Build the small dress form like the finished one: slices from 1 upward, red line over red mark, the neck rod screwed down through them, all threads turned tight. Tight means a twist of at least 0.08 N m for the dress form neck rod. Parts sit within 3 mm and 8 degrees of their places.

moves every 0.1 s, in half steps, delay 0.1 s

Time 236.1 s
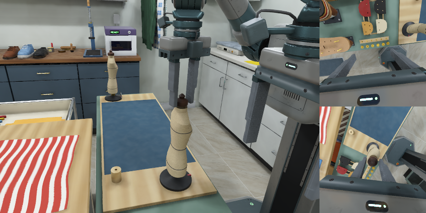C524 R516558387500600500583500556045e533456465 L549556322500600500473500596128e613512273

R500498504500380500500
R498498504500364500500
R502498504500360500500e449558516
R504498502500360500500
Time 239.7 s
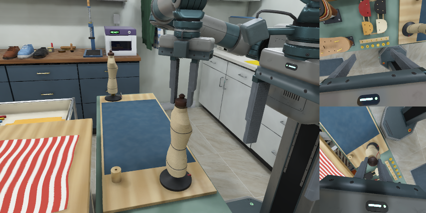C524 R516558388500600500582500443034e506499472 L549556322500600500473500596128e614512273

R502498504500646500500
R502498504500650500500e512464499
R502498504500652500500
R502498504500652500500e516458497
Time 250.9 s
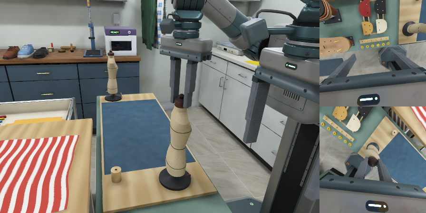C524 R515558388500600500428500569034e519472471 L549556322500600500473500596128e614512273

hold
R502498504500500500528
hold
hold
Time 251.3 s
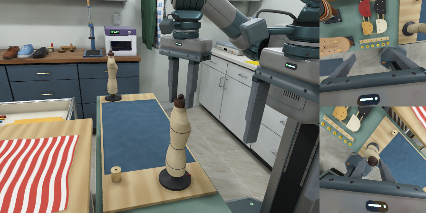C524 R515558388500600500428500569062e519472471 L549556322500600500473500596128e614512273

R502498502
R502492502
R506464504
R513432511
R528406530e524456532
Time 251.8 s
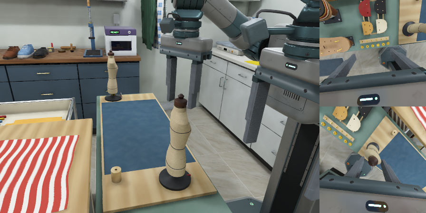C524 R516555388500600500428500569062e520470472 L548556322500600500473500596128e614512273

R544400551e531446550
R569414577e533444575
R583434596e532450588
R582456592e528462582
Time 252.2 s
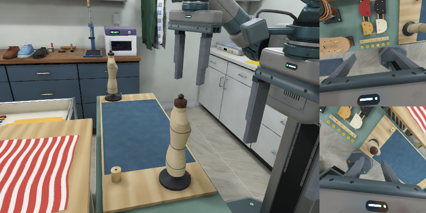C524 R522541394500600500428500569062e524463480 L549556322500600500473500596128e614512273

R565470575e521472566
R539482545e511486537
R521492522e503496514
Re498502502
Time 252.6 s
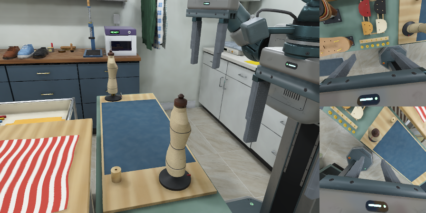C524 R534535408500600500428500569062e529456493 L549556322500600500473500596128e614512273

hold
hold
R502498504
hold
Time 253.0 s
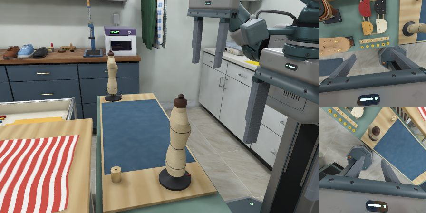C524 R534535408500600500428500569062e529456493 L549556321500600500473500596128e614512273

hold
R502498504
hold
hold
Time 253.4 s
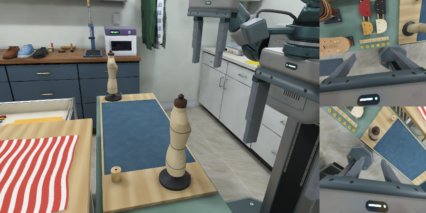C524 R534535408500600500428500569062e529456493 L549556322500600500473500596128e613512273

hold
hold
hold
hold
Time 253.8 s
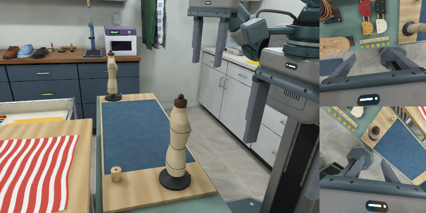C524 R534535409500600500428500569062e529456493 L549556322500600500473500596128e614512273

done
